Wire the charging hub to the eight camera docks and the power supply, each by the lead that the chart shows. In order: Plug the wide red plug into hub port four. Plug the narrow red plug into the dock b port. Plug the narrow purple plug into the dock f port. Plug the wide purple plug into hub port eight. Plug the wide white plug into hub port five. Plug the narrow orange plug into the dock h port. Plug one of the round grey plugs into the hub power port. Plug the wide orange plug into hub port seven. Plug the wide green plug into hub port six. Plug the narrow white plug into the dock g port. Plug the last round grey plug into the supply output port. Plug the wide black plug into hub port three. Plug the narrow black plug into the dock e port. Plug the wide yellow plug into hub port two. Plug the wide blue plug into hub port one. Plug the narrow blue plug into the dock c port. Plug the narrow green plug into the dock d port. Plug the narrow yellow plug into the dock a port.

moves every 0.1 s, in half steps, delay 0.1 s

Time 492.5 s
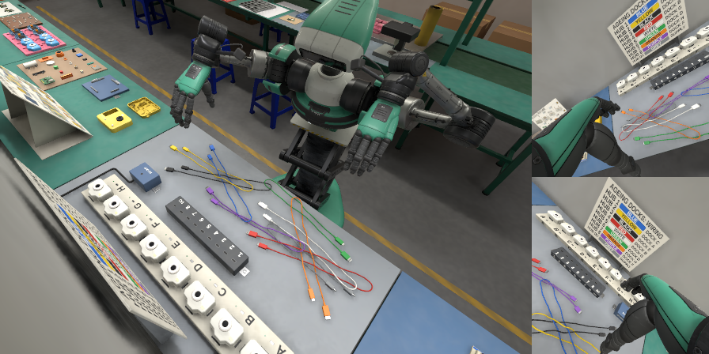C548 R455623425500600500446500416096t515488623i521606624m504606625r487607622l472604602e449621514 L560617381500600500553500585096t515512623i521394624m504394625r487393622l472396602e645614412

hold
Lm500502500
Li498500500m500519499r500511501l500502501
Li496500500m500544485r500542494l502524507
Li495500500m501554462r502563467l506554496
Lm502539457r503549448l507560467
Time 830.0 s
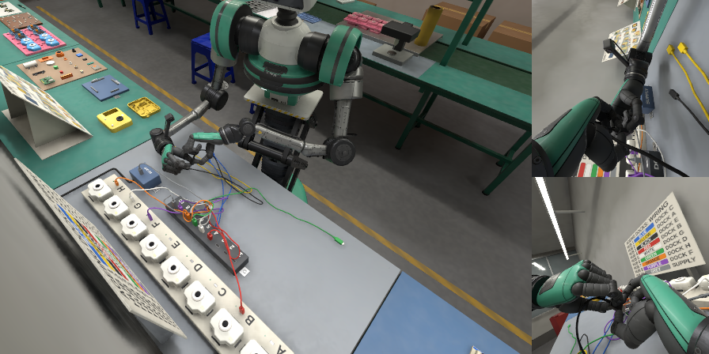C548 R446671417590521462476451416006t518531607i519561609m506545563r490543555l478542551e450674526 L443668420452565441588534466000t518466607i519447609m506456565r490459557l479459552e569664436

Rt500495500i500507500m500500502r500499501l500499501 Lm500499498r500499499l500499499
Rt499496500i499506500m500499506r500497503
Rt499498499i499504499r500499505l501498505
Ri499501499m500500506r500499504l500499503 Lr500498499
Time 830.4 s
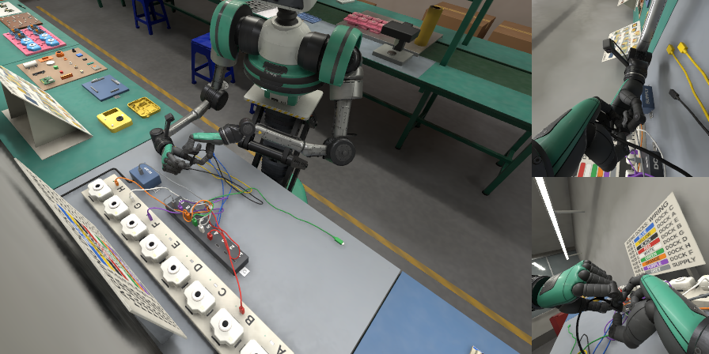C548 R446671417590521462476451416014t518527607i519567609m506544565r490542557l478541551e450674526 L443668420452565441588534466000t518466607i519447609m506455563r490458556l478458551e569664436

Rm500500506r500499506l501499506
Ri499500500r500499505
Rr500500504l501499504
Rr500500502
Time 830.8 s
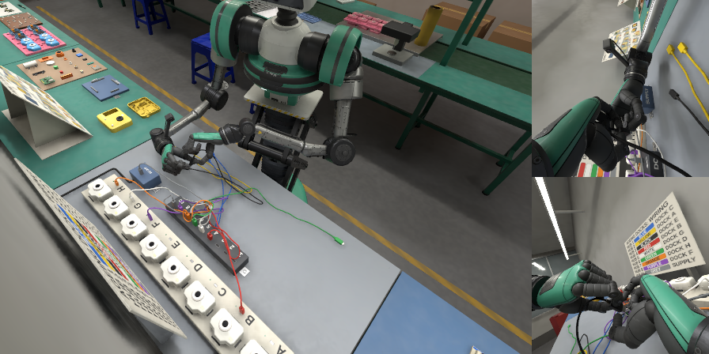C548 R446671417590521462476451416014t518526606i518567608m506544573r490540564l479539558e450674526 L443668420452565441588534466000t518466607i519447609m506455563r490457556l478458550e569664436

R496500501
R489502502
R481502504
R466504507
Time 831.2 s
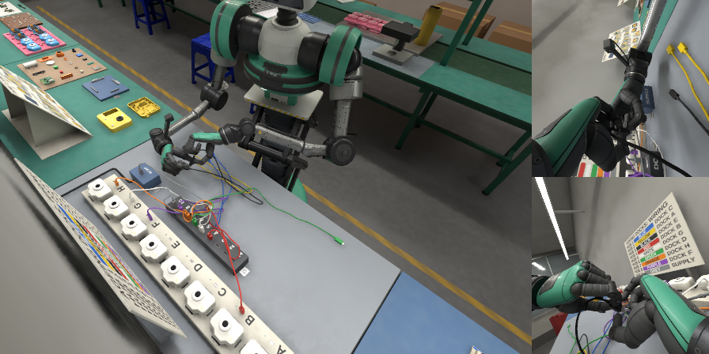C548 R445671417590521462476451416014t518526606i517568608m506544574r490540566l479539560e450674525 L443668420452565441587534466000t518466607i519447609m506455563r490457556l478458550e569664436

R451506508
R451508508
R459506508
R476504505
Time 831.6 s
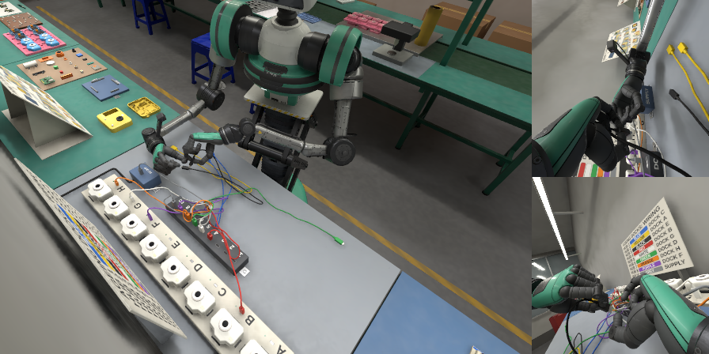C548 R437672418590521462476451416014t518526606i517568608m506544574r490540566l479539560e446673524 L443668420452565441587534466000t518466607i519447609m506455563r490457556l478458550e569664436

hold
hold
hold
R495496505503502505500t500501500i500499500 L510500490502494498500
R488490510508504512500t500504499i501496499m500500499r500500499l500500499 L525500479508486500500
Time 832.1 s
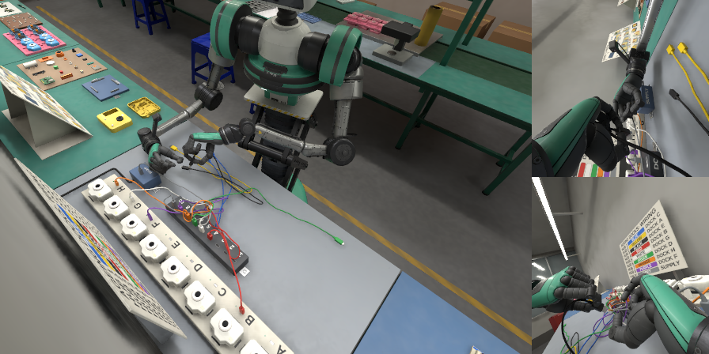C548 R434673419590521462476451416014t518526606i517567608m506544574r490540566l479539560e445673524 L443668420452565441588534466000t518466607i519447609m506455563r490457556l478458550e570664436

R478480518515506524500t500501500i500499500m500500501r499500500l500501500 L548498459515476499500
R473472523522508533500t500504499i501496499m500500499r500500499l500501499 L565498442521466498500
R470470524526510540500t500499500i500500501m500500501r500500501l500500501 L579498427525456497500
R473472521530512543500t500499500 L586498422528452496500
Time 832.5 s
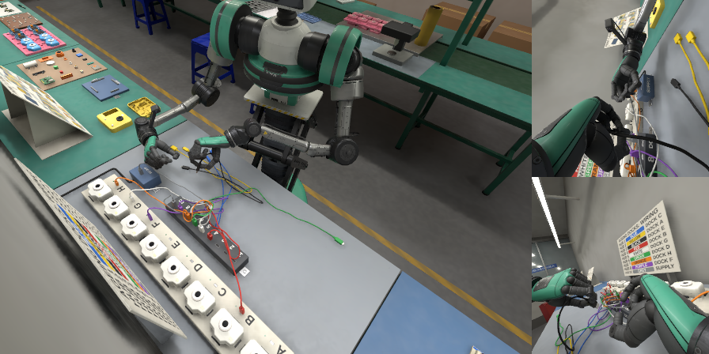C548 R429670422583541461480457412009t518530606i518564607m507544573r490540565l479540559e437669532 L454668411463572442592536486000t518466607i519447609m506455563r490457556l478458550e575666439

R481480512529512545500 L589498419529450496500
R489486506529512545500 L589498419529450496500
R496490501529510545500 L581498417529450496500
R496490499528510543500 L569496415528452496500
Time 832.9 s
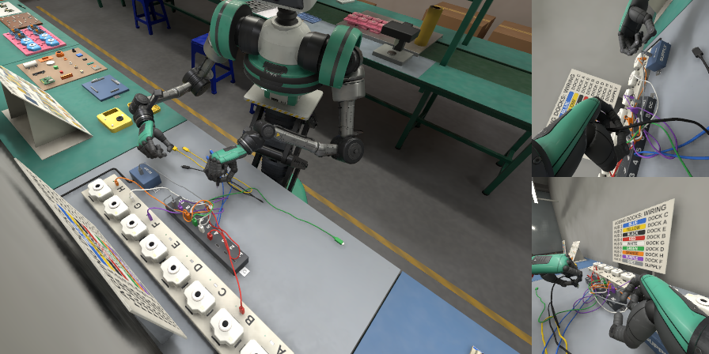C548 R425667425565567466483469406011t518528606i518565608m507544574r490540566l479539560e429664538 L469669396481583447592533520000t518466607i519447609m506455563r490457556l478458550e579666441

R498492500530510543500 L541494413523458497500
R498494500529512545500 L511494410521464496500
R496492499529512547500 L480494402521466496500
R497492497529512545500 L461494396519468498500
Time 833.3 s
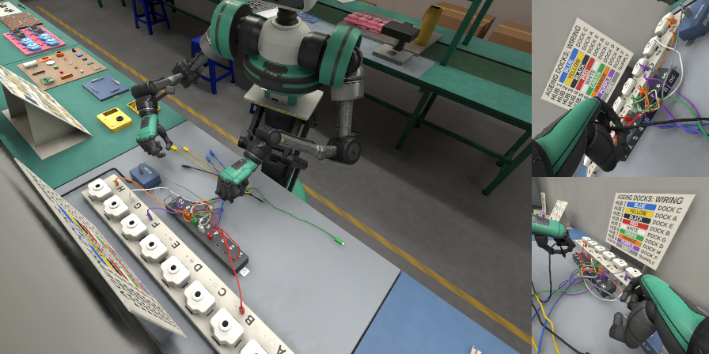C548 R424667425539589478483483403011t518528606i518565608m507544574r490540566l479539560e419656539 L479668379497591460582525551000t518466607i519447609m506455563r490457556l478458550e573665438

R497492497528512543500 L456502401517470497500
R498492498527510538500 L463512412516472499500e435446449
R500494500520508531500 L480528430515474499500e468448450
R500494500512504521500 L495540446510478500500e485460464
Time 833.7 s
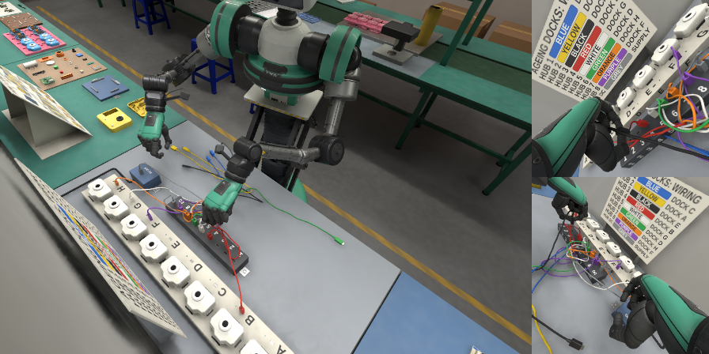C548 R421666425507600496478498403011t518528606i518565608m507544574r490540566l479539560e412650528 L472670358507596474568514572000t518466607i519447609m506455563r490457556l478458550e555654425

R502498500506502509500 L503548466508484500500e496478481
L505542478506488501500e503486486
L504534491e506494491
L501520496500498500500
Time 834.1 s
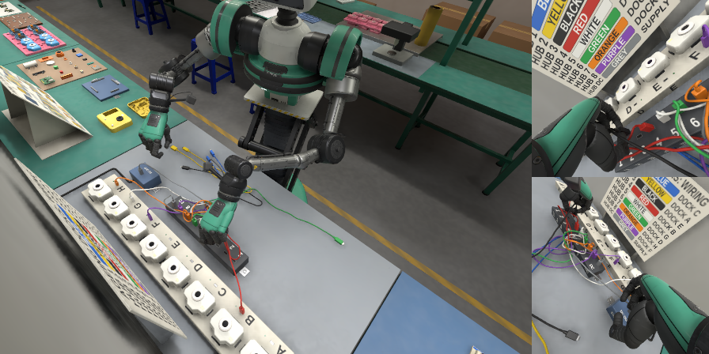C548 R421665426500600500476500403011t518528606i518565608m507544574r490540566l479539560e411649526 L472679352510598481560509580000t518466607i519447609m506455563r490457556l478458550e555650422

L500508500
hold
L500500500
hold
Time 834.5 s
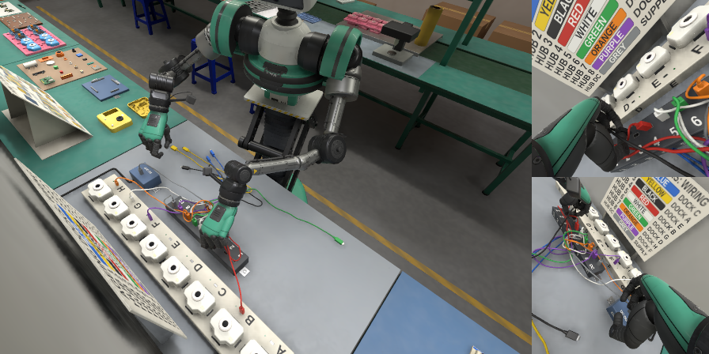C548 R421665426500600500476500403011t518528606i518565608m507544574r490540566l479539560e411649526 L472681352510598481560509580000t518466607i519447609m506455563r490457556l478458550e555650422

hold
hold
hold
hold
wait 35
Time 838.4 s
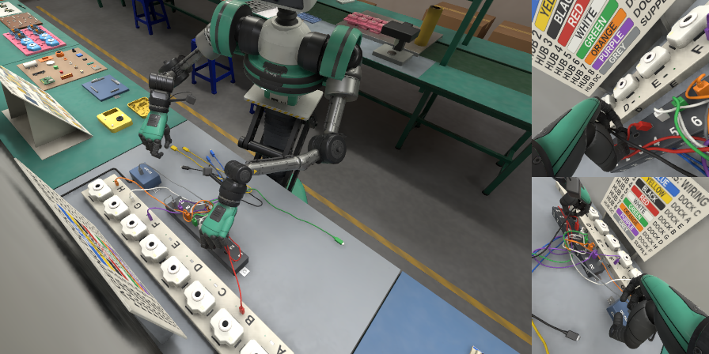C548 R421665426501600500476500403011t518528606i518565608m507544574r490540566l479539560e411649526 L472681352510598481560509580000t518466607i519447609m506455563r490457556l478458550e555650422

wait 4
L499502504
L496506507500502500500
L496508509
L496508507500502498500
L499510504500500498500
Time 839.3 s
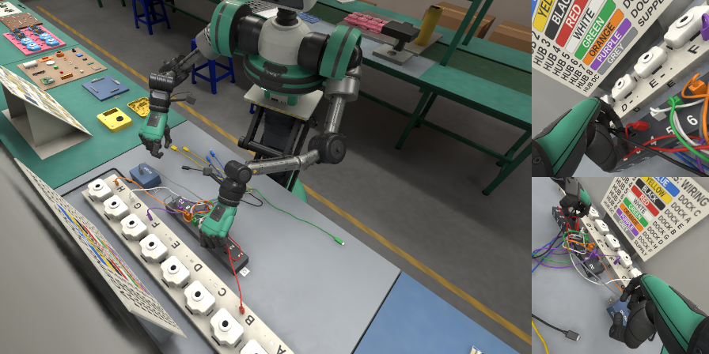C548 R421665426501600500476500403011t518528606i518565608m507544574r490540566l479539560e411649526 L472682353510598481561509579000t518466607i519447609m506455563r490457556l478458550e555651423

L500514502500496500500
L500514500500492500500
L500512500500492500500
L500512500500508500500
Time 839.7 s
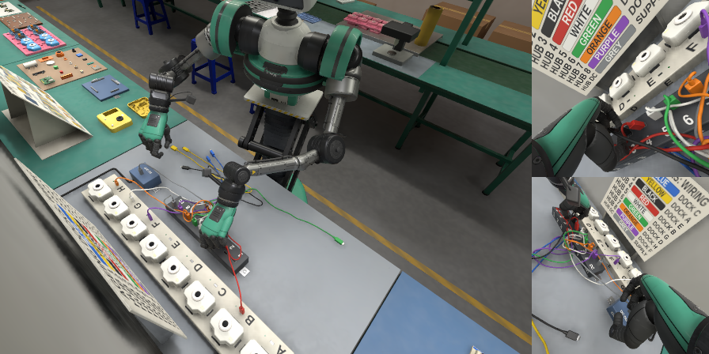C548 R421665426500600500476500403011t518528606i518565608m507544574r490540566l479539560e411649526 L472684353511598481559509580000t518466607i519447609m506455563r490457556l478458550e554651424

L502512500500522500500
L502512500500514500500
L502512500500498500500
hold
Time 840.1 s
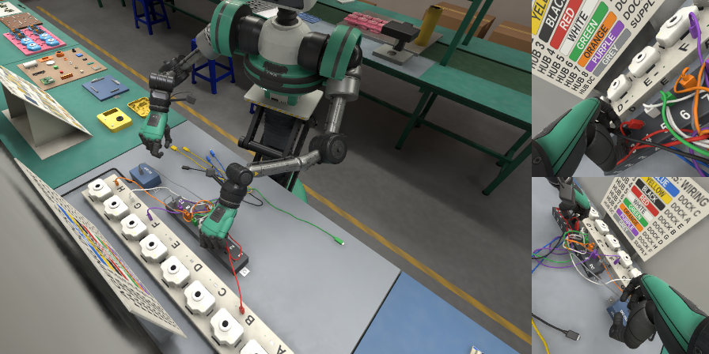C548 R422665426500600500476500403011t518528606i518565608m507544574r490540566l479539560e411649526 L471684353509597480564510576000t518466607i519447609m506455563r490457556l478458550e556652423

L502512500502496498500
hold
hold
L502518500502502502500
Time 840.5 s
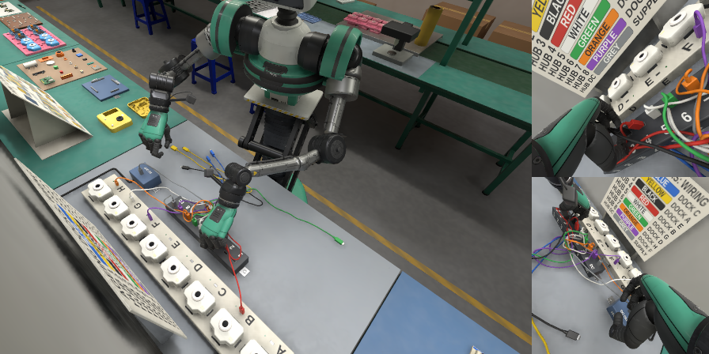C548 R421665426501600500476500403011t518528606i518565608m507544574r490540566l479539560e411649526 L471684353510598481562509578000t518466607i519447609m506455563r490457556l478458550e555652423

R500500500 L502524500501504504500
L502528500501504504500
L502532500
L502534498
